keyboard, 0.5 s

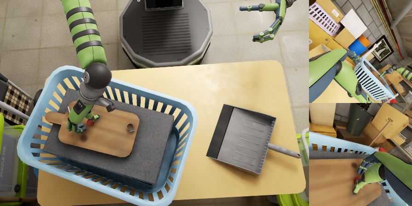R -277 1002 265, 0 100 1, -80 0 -60, 45, tips 14 11 146, 23 71 144, 6 71 143. L 299 949 615, -96 13 -26, -25 11 96, 118, tips 15 27 141, 23 -110 144, 6 -110 144. Camera 1242, -5 95 31, 100 5 0

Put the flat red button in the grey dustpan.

R> x20 thumb -1 7 0 index 0 -8 0 middle 0 -8 0
